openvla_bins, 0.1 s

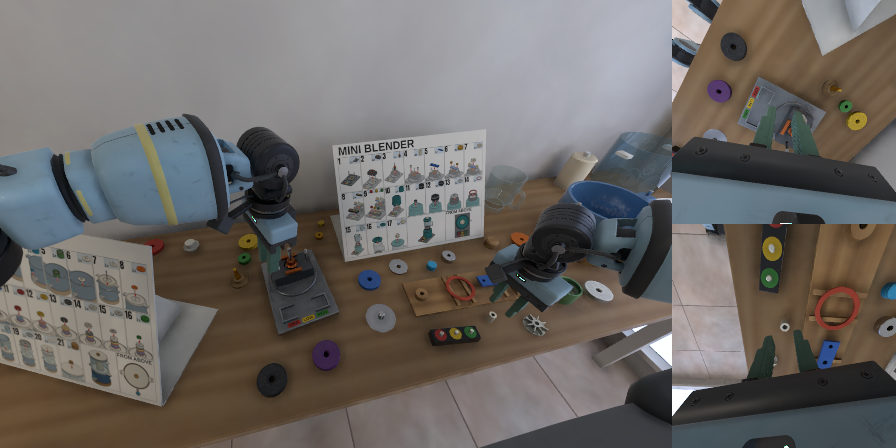R 347 165 543, 0 73 68, -46 -60 65, 27. L -128 69 500, -15 79 60, -60 -55 58, 23. Base. Head -12 43. Camera 561, 0 -73 -69

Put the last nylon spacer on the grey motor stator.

128 128 128 128 128 128 63 121 138 114 128 121 119 54 128 128 128 128 128
